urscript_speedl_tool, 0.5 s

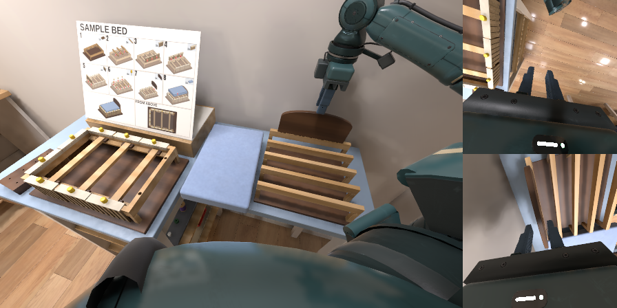R 248 277 440, 0 100 0, -29 0 -96, 30. L -391 260 69, 0 100 0, -24 0 -97, 24. Base. Head -24 47. Camera 467, 0 73 68, 100 0 0

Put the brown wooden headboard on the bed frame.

speedl(in_tool([0.000, 0.000, 0.069, 0.00, 0.00, 0.00]), a=5) # right
rq_move(186) # right
speedl(in_tool([0.000, 0.000, 0.000, 0.00, 0.00, 0.00]), a=5) # left
rq_move(199) # left
set_base([0.000, 0.000, 0.000])
set_head([0.00, 0.00])
